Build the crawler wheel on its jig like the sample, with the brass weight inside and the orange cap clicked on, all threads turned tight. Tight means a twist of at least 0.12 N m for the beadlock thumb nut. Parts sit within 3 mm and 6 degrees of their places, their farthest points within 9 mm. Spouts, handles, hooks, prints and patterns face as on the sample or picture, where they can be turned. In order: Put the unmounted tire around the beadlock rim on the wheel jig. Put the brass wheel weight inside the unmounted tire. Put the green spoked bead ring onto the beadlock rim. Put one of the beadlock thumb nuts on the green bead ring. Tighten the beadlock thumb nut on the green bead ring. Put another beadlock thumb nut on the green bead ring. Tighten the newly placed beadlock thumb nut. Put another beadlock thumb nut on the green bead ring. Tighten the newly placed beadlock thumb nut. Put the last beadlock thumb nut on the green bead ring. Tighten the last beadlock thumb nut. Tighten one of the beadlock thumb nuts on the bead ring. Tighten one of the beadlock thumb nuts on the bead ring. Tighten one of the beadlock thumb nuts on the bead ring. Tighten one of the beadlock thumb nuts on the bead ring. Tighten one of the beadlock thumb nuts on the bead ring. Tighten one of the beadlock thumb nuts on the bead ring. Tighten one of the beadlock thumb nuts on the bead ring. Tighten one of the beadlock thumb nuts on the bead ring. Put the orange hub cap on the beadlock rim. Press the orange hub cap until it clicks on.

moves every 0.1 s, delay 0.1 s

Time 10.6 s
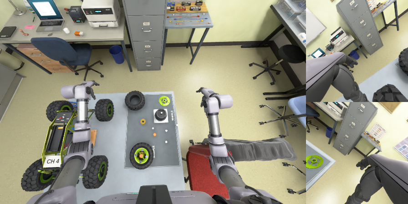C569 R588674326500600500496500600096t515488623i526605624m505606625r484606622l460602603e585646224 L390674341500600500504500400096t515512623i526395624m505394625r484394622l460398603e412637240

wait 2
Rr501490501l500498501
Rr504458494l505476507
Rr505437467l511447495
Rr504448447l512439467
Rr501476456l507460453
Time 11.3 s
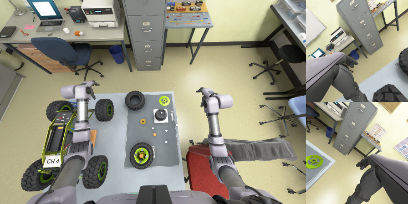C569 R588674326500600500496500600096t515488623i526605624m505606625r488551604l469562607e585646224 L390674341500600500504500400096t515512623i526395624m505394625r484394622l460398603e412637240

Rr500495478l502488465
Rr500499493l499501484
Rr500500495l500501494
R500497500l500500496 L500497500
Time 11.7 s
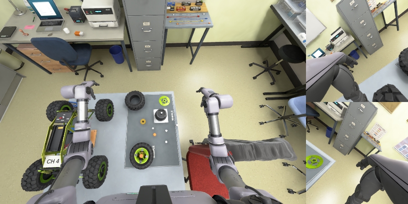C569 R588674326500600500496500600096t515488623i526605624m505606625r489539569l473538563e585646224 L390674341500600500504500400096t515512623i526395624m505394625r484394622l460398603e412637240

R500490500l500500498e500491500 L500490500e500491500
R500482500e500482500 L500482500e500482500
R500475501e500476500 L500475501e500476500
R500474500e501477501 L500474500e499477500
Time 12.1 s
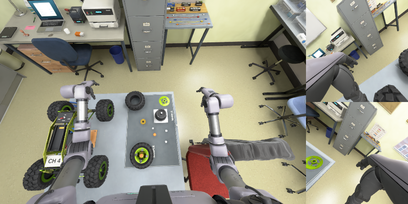C568 R590672326500600500496500600096t515488623i526605624m505606625r489540567l473538560e586643223 L392672341500600500504500400096t515512623i526395624m505394625r484394622l460398603e414635240

R500475500e501477501 L500475500e499477500
R500481500e499479500 L500481500e500478500
R500488500e498482499 L500488500e502482500
hold
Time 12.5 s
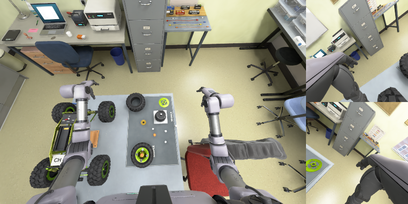C569 R588672326500600500496500600096t515488623i526605624m505606625r489540566l473538560e586644224 L390672340500600500504500400096t515512623i526395624m505394625r484394622l460398603e413635239

hold
hold
hold
hold
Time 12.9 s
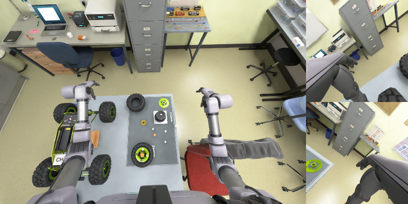C569 R591675323500600500499500600096t515488623i526605624m505606625r489540566l473538560e585647221 L393675343500600500501500400096t515512623i526395624m505394625r484394622l460398603e413638241

B502503500
R500500500 B508511500
B518523500
B527535500
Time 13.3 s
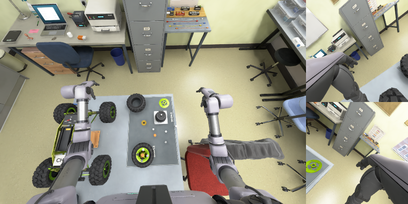C569 R586676329500600500496500600096t515488623i526605624m505606625r489540566l473538560e582648227 L388676343500600500504500400096t515512623i526395624m505394625r484394622l460398603e410639243

B534544500
B537550500
B538551500
B536547499
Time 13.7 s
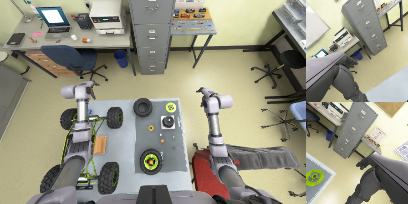C569 R579678331500600500496500600096t515488623i526605624m505606625r489540566l473538560e576650229 L382678346500600500504500400096t515512623i526395624m505394625r484394622l460398603e404641245

B532541499
B524531500
B515521500
B506509501
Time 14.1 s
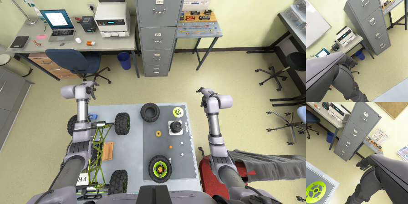C569 R585677325500600500496500600096t515488623i526605624m505606625r489540566l473538560e582648222 L387676339500600500504500400096t515512623i526395624m505394625r484394622l460398603e410640238

B501501507
B499498519
B500499532
B500500545
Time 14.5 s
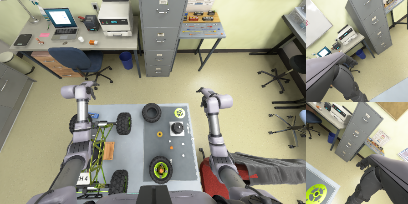C568 R586669330500600500493500600096t515488623i526605624m505606625r489540566l473538560e585641228 L388669340500600500506500400096t515512623i526395624m505394625r484394622l460398603e412632239

B500501556
B500501565
B500500573
B500500577
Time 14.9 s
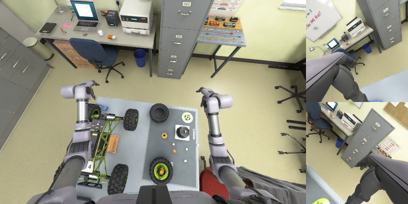C569 R582676328500600500491500600096t515488623i526605624m505606625r489540566l473538560e584647226 L384676333500600500509500400096t515512623i526395624m505394625r484394622l460398603e411639233

B500500582
B500500582
B500500580
B500500577
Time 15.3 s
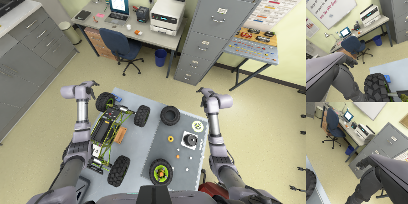C569 R583675329500600500492500600096t515488623i526605624m505606625r489540566l473538560e584647227 L384675335500600500508500400096t515512623i526395624m505394625r484394622l460398603e411638235

B500500571
B500500563
B500500555
B500500543
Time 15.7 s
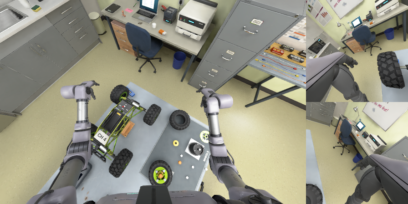C569 R588676328500600500493500600096t515488623i526605624m505606625r489540566l473538560e588648226 L390676336500600500507500400096t515512623i526395624m505394625r484394622l460398603e415639236

B500500530
B500500517
hold
hold
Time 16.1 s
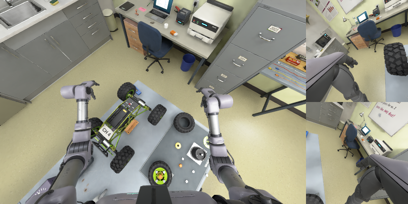C569 R587681324500600500497500600096t515488623i526605624m505606625r489540566l473538560e584653221 L390681339500600500503500400096t515512623i526395624m505394625r484394622l460398603e411644238

hold
hold
hold
R499507497500503500500t500503501i500497501m500497500
R499516493500507500500t500506501i499494501m500493500
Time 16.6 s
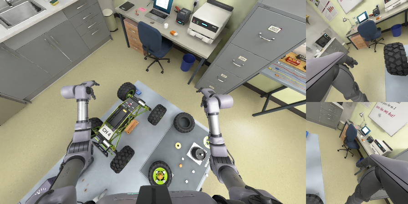C569 R588682323500600500498500600096t515488623i526605625m505606625r489540566l473538560e583653220 L390681339500600500503500400096t515512623i526395624m505394625r484394622l460398603e412644238

R497530487500512500500t500509501i499491501m500490500
R496541482500517500500t500511501i499490500m500489500
R495549478500520500500t500511500i499490500m500489500
R495551477500521500500t500504501i500499500m500498500
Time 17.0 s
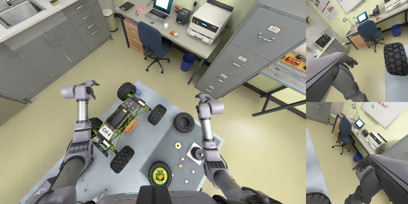C569 R586697317500600500520500598077t515500625i525592626m505593625r489540566l473538560e574657212 L390681339500600500503500400096t515512623i526395624m505394625r484394622l460398603e412644238

R496552477500522500500t501520500i499492501m500491500r500500498l500500498
R496551478500522500500t500501500i500498500m500498500r500500499l500500499
R496550479500521499500t500500499m500496500l500500501
R495546480500519499500t499494499i500500499r500500501l500500501
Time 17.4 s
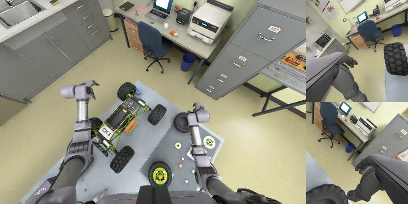C569 R585718307500600500549500587065t515508625i524588626m505588625r489540565l473538559e563658206 L390681339500600500503500400096t515512623i526395624m505394625r484394622l460398603e412644238

R496535485500514500500t500513499i500496500m500493499r500500499l500500499
R498523490500510500500t501529496i499489500m500486498r500500497l500500497
R500511495t500501500i500499500m500499500r500500501l500500501
Rt500488501i500503500m500506501r500500502l500500502
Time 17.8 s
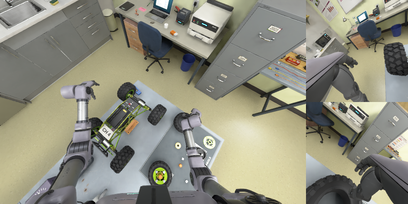C569 R583729303500600500561500579040t516525623i524581626m505578624r489540564l473538558e559659205 L390681339500600500503500400096t515512623i526395624m505394625r484394622l460398603e412644238

Rt499481501l500500502
Rt500491500
R500501501
R501507503
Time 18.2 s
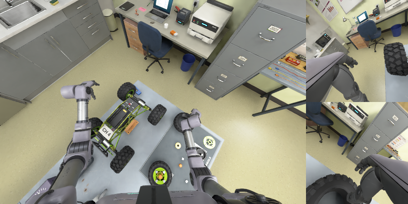C569 R583729303500600500561500579065t515507624i524587626m505587625r489540566l473538560e559659205 L390681339500600500503500400096t515512623i526395624m505394625r484394622l460398603e412644238

R502513505
R502519505
R501523503
R500523502
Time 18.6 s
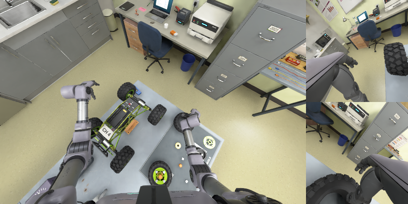C569 R584736304500600500561500579066t515506624i524587626m505587625r489540566l473538560e559659210 L390681339500600500503500400096t515512623i526395624m505394625r484394622l460398603e412644238

R500522500t500502500m500498500
R500518500501501500500t500505500i500497500m500495500
R500513500t500505500
R500507500t500505500m500495500
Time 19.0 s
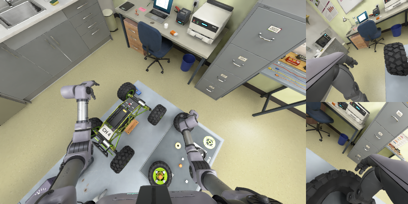C569 R584744304500600500562500578059t515510624i524585626m505583625r489540566l473538560e559658213 L390681339500600500503500400096t515512623i526395624m505394625r484394622l460398603e412644238

Rt500504500i500497500m500495500
Rt500504500i500496500m500495500
Rt500504500m500495500
Rt500504500i500496500m500495500
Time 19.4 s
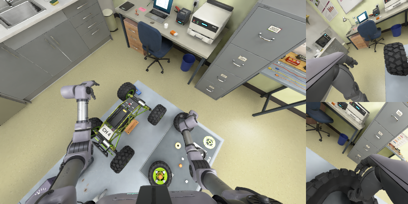C569 R584744305500600500562500578050t515515625i524581626m505578626r489540566l473538560e559658214 L390681339500600500503500400096t515512623i526395624m505394625r484394622l460398603e412644238

Rt500504500i500495500m500495500
R500500500t500504500i500495500m500500499
Rt500504500i499494500
Rt500499500i499494500
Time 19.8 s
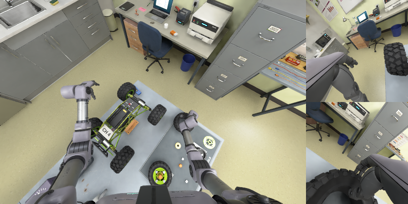C569 R584744305500600500562500578043t515518625i523576626m505577625r489540566l473538560e559658214 L390681339500600500503500400096t515512623i526395624m505394625r484394622l460398603e412644238

Rt500500499i500498500
Rt501518496i499490498m500491498r500500498l500500499
Rt503536489i499482495m500483495r500500497l500500497
Rt505547481i498476492m500478492
R501496498r500500497
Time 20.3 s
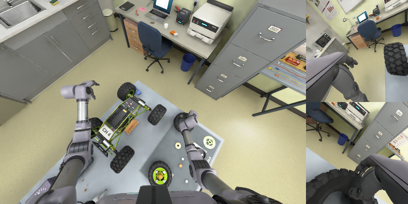C569 R584744305500600500562500578039t515520624i523573626m505575624r489540564l473538558e559658214 L390681339500600500503500400096t515512623i526395624m505394625r484394622l460398603e412644238

R502490495i498475492m500478492r500500497l500500498
R506481486l500500498
R510474476500501500500t506546480r500500497l500500498
R514469466500502500500l500500498
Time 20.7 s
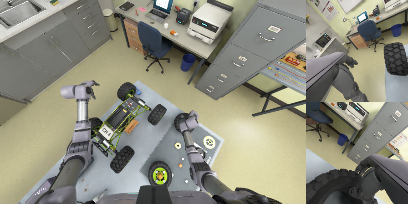C569 R585739301500600501562499578039t514520624i523573625m505574624r489540561l473538555e561658205 L390681339500600500503500400096t515512623i526395624m505394625r484394622l460398603e412644238

R517466459499502500500r500501497l500501498
R518465455499502500500
R518465455499503500500r500501498l500501498
R517466456
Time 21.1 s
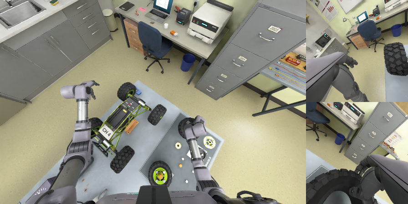C569 R592726284501600501564499576039t514520624i523573625m505574624r488541558l473538553e568655184 L390681339500600500503500400096t515512623i526395624m505394625r484394622l460398603e412644238

R518466455500503501500
R520471453r500501499l500501499
R520476451499503500500
R520485450499503500500
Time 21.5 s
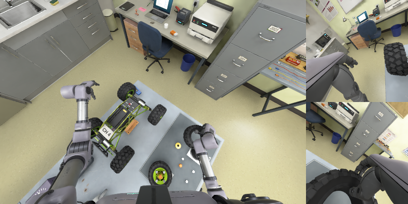C569 R600713265500600501567499574039t514520624i523573625m505575624r488542557l472539552e581644165 L390681339500600500503500400096t515512623i526395624m505394625r484394622l460398603e412644238

R520492448
R521499448499502500500
R520502451499502500500
R514504464500502501500
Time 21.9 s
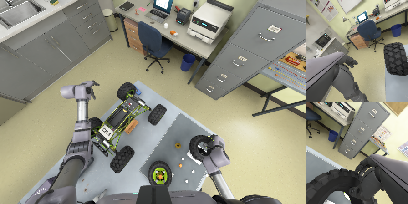C569 R608710244501600500570499572039t514520624i523573625m505574624r488542556l472540551e595626151 L390681339500600500503500400096t515512623i526395624m505394625r484394622l460398603e412644238

R509504477
R504502490
R502500496499500500500
hold
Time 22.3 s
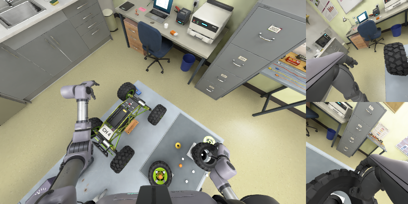C569 R611712235500600501571499571039t514520624i523573625m505575624r488542556l472540551e599620148 L390681339500600500503500400096t515512623i526395624m505394625r484394622l460398603e412644238

hold
R499503501
R499508502499500501500
R499518501
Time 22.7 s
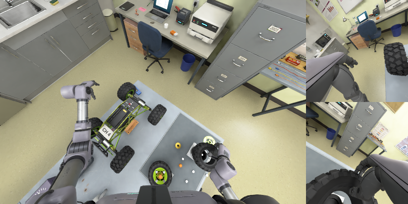C569 R611712235500600501571499571039t514520624i523573625m505575624r488542556l472540551e598621148 L390681339500600500503500400096t515512623i526395624m505394625r484394622l460398603e412644238

R500526500
R499532500
R499532500t507546480r500501499l500501499
R500529500
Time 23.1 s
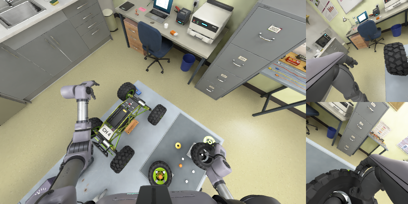C569 R610724236500600500571500571039t514520624i523573625m505575624r488542556l472540551e590630152 L390681339500600500503500400096t515512623i526395624m505394625r484394622l460398603e412644238

R501525500
R500520499
R500515499500500499500t505536488i498481495m500483495
R500509499t501513498i499493499m500494499
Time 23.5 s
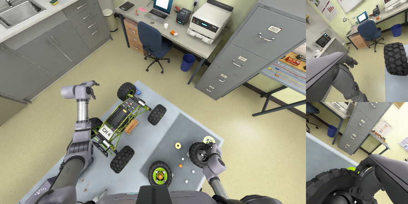C569 R610733236499600500571501571038t516520624i523573625m505575624r488543555l472541550e586635155 L390681339500600500503500400096t515512623i526395624m505394625r484394622l460398603e412644238

R500505499t499500500i500501500m500501500
Rt499499500
Rm500501500
Rt499500500i500500499
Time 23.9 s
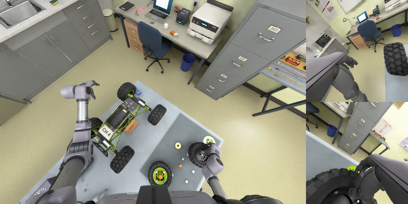C569 R611735236500600500571500571043t515518624i523576625m505577625r488543555l472541550e585636156 L390681339500600500503500400096t515512623i526395624m505394625r484394622l460398603e412644238

Rt500498500i500502500m500502500
Rt500493499i501506500m500507500r500499503l500499503
Rt500489499i501510500m500512500r500497506l500499504
Rt500490500i501511500m500512500r500498507l500499504
R500498500t500491500i501511500m500511500r500498506l500499505
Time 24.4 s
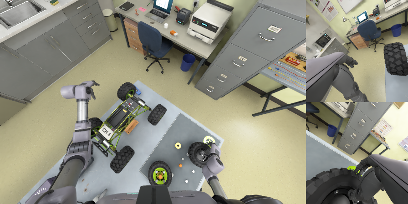C569 R610735236500600500571500571059t515510624i524583625m505586625r488541559l472540553e585636156 L390681339500600500503500400096t515512623i526395624m505394625r484394622l460398603e412644238

R500495500t500491500i501510500m500510500r500500505
R500489500t500490500i501510500m500511500l500499504
R500481500t500489500i501510500m500511500r500500502l500499502
R500477500t500490500i501508500m500509500l500499502
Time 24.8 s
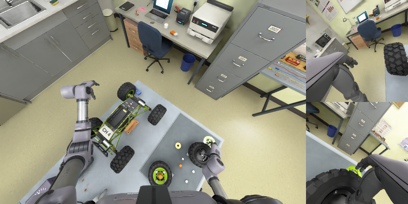C569 R610732236500600500571500571084t515498624i525597625m505599625r489540565l473538558e587633154 L390681339500600500503500400096t515512623i526395624m505394625r484394622l460398603e412644238

R499476499t500491499i501507499
R496479496
R491486490
R487492485
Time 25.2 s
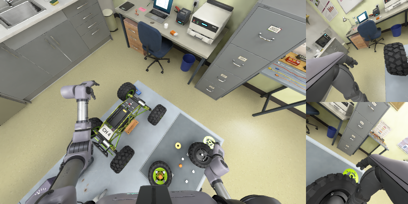C569 R609723235500600500571500571096t515488623i526605625m505606625r489540566l473538560e590628149 L390681339500600500503500400096t515512623i526395624m505394625r484394622l460398603e412644238

R483497482
R482500481
R483502481
R485505484
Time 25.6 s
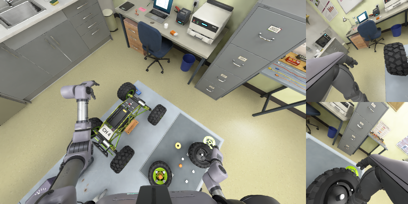C569 R603721227500600500571500571096t515488623i526605624m505606625r489540566l473538560e583625143 L390681339500600500503500400096t515512623i526395624m505394625r484394622l460398603e412644238

R489510488
R493514493
R497516497
R500515499
